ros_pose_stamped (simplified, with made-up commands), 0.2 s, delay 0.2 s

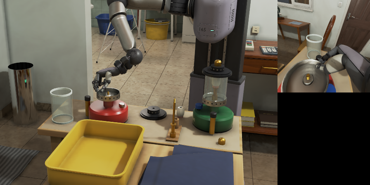R 510 -316 119, 66 2 -75, 12 -99 8, 6, tips 13 26 104, 14 45 106, 6 46 103, -8 35 47. Base. Camera 1799 522 720, -83 -42 -37, -46 89 2
pose: {position: {x: 0.5104, y: -0.3164, z: 0.1192}, orientation: {x: 0.934, y: 0.068, z: 0.350, w: 0.015}}
gripper: {position: 0.0065}
thumb: {thumb_x: 0.0134, thumb_y: 0.0264, thumb_z: 0.1042}
index: {index_x: 0.0140, index_y: 0.0454, index_z: 0.1061}
middle: {middle_x: 0.0058, middle_y: 0.0456, middle_z: 0.1033}
ring: {ring_x: -0.0083, ring_y: 0.0355, ring_z: 0.0475}
base: {forward: 0.0000, left: 0.0000, turn_left: 0.000}

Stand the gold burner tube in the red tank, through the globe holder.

pose: {position: {x: 0.5039, y: -0.3163, z: 0.1517}, orientation: {x: 0.935, y: 0.064, z: 0.350, w: 0.016}}
gripper: {position: 0.0224}
thumb: {thumb_x: 0.0124, thumb_y: 0.0214, thumb_z: 0.1041}
index: {index_x: 0.0186, index_y: 0.0564, index_z: 0.1050}
middle: {middle_x: 0.0058, middle_y: 0.0566, middle_z: 0.1053}
ring: {ring_x: -0.0082, ring_y: 0.0338, ring_z: 0.0546}
base: {forward: 0.0000, left: 0.0001, turn_left: 0.000}
